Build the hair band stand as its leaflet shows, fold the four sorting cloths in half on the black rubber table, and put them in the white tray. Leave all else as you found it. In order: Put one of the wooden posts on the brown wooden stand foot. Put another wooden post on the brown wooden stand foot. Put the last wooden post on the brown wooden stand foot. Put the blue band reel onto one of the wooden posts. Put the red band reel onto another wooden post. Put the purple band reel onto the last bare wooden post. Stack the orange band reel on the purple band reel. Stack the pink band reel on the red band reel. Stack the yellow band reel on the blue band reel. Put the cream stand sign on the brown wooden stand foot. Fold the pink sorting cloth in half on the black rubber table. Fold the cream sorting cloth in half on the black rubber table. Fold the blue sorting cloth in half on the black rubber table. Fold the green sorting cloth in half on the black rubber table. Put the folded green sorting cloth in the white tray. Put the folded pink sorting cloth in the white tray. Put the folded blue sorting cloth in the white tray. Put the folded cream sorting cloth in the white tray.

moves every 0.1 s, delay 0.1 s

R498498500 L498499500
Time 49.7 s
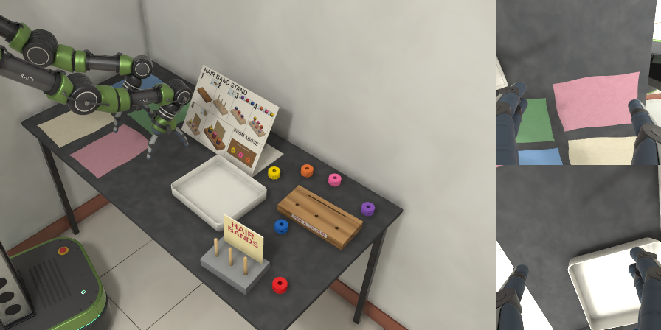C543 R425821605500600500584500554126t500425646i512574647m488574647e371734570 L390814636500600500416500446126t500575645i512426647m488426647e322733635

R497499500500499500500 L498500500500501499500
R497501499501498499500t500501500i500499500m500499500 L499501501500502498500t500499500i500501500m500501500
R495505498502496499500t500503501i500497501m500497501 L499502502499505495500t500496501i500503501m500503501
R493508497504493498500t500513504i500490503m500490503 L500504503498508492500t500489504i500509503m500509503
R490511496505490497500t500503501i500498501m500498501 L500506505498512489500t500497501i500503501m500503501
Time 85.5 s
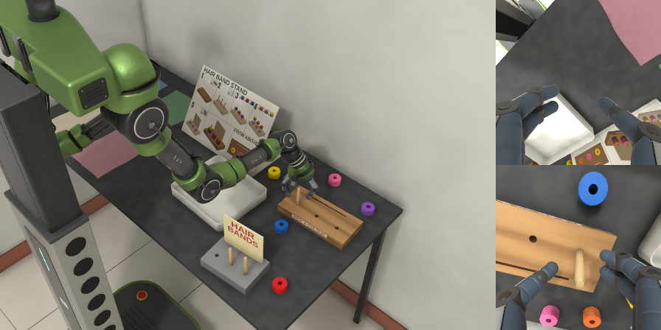C543 R545837563500600500405500533050t500467646i512534647m488534647e465769511 L408808607500600500499500600050t500534645i512467646m488467646e336776549

R499497500t500507500i500488500m500488500
R499497500t500506500i500488500m500489500
R499497499t500506500i500494500m500494500
Rt500502499i500499499m500498499
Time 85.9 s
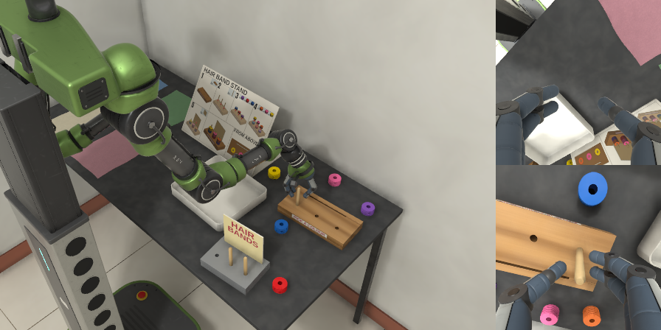C543 R545837563500600500405500533027t500477646i512521647m488520647e465769511 L408808607500600500499500600050t500534645i512467646m488467646e336776549

Rt500507498i500495499m500495499
Rt500503499i500498499m500497499
Rt500507498i500494499m500495499
Rt500499500i500501500m500501500
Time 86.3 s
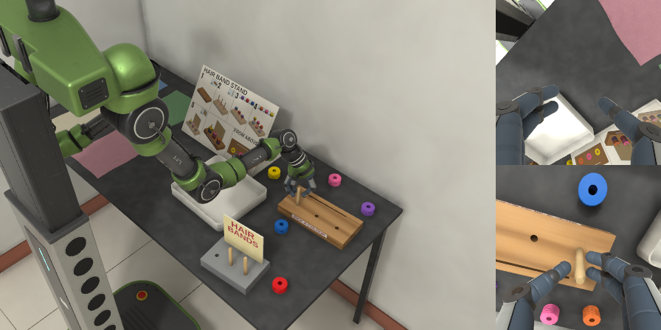C543 R545836563500600500405500533017t500482645i512517646m488516646e465769511 L408808607500600500499500600050t500534645i512467646m488467646e336776549

Rt500504499i500497499m500497499
Rt500498502i500500501m500501501
Rt500502500i500498500m500498500
Rt500508497i500494498m500493498
Rt500499500i500500501m500501500
Rm500502501
hold
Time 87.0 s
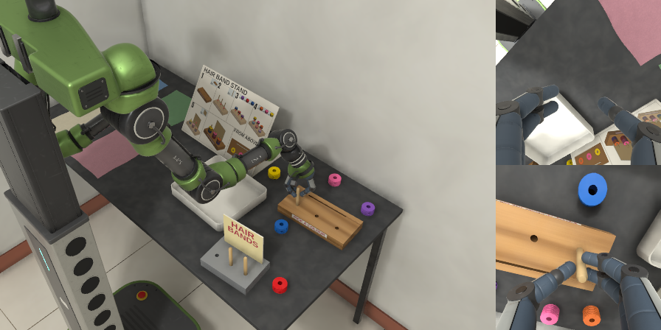C543 R545836563500600500405500533009t500487644i512514646m488513645e465769511 L408808607500600500499500600050t500534645i512467646m488467646e336776549

hold
Ri500501500
Rt500504501i500494500m500495500
hold
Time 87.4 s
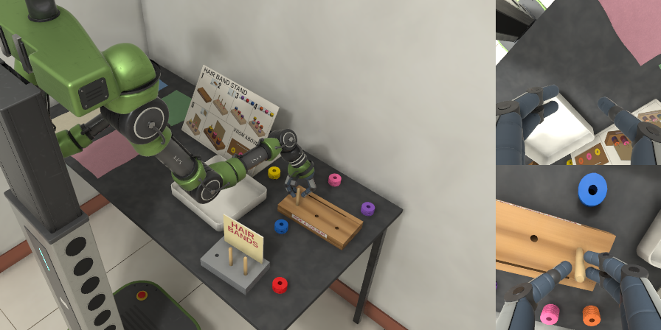C543 R545836563500600500405500533015t500483645i512515647m488516647e465769511 L408808607500600500499500600050t500534645i512467646m488467646e336776549

Rt500504500m500495500
Rt500506500i500494500m500495500
Rt500506500i500494500m500495500
Rm500495500
